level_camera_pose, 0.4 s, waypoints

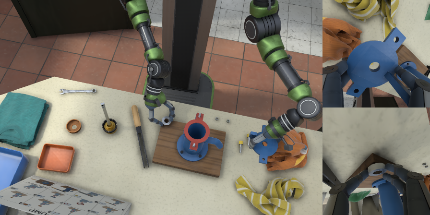R 27 1229 575, 39 81 -43, 84 -13 53, 32, tips 0 -25 145, 12 28 147, -12 21 146. L 388 1116 425, -19 98 -9, -92 -20 -32, 66, tips 0 43 143, 12 -41 145, -12 -38 145. Camera 1277, 1 89 46, 100 -1 0
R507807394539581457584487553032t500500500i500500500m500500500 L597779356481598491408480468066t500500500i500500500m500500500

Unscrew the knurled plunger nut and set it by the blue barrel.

R507808394540581457584486553053t500487501i500505500m500510500 L597779356481598491408480468051t500471494i500521498m500515499
